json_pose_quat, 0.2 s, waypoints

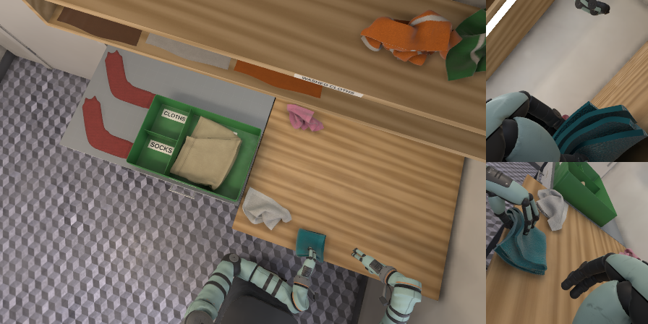R 498 -251 917, 0 0 -100, 43 90 0, 56, tips 12 4 104, 18 73 105, 3 74 105. L 451 -80 829, 64 4 -77, -77 -4 -64, 10, tips 13 -26 105, 18 -49 106, 4 -49 105. Base. Camera 457 229 2073, 19 8 -98, 39 -92 0
{"right": {"position": [0.498, -0.251, 0.917], "rotation": [0.000, 0.220, 0.975, 0.001], "gripper": 0.056, "thumb": [0.012, 0.004, 0.104], "index": [0.018, 0.073, 0.105], "middle": [0.003, 0.074, 0.105]}, "left": {"position": [0.451, -0.080, 0.829], "rotation": [0.248, -0.684, 0.646, -0.232], "gripper": 0.010, "thumb": [0.013, -0.026, 0.105], "index": [0.018, -0.049, 0.106], "middle": [0.004, -0.049, 0.105]}, "base": [0.000, 0.000, 0.000]}

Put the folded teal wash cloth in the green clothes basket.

{"right": {"position": [0.497, -0.251, 0.917], "thumb": [0.013, 0.004, 0.105]}, "left": {"position": [0.455, -0.079, 0.846], "rotation": [0.249, -0.684, 0.646, -0.233], "gripper": 0.000, "thumb": [0.013, -0.029, 0.104], "index": [0.018, -0.046, 0.105], "middle": [0.004, -0.048, 0.105]}}
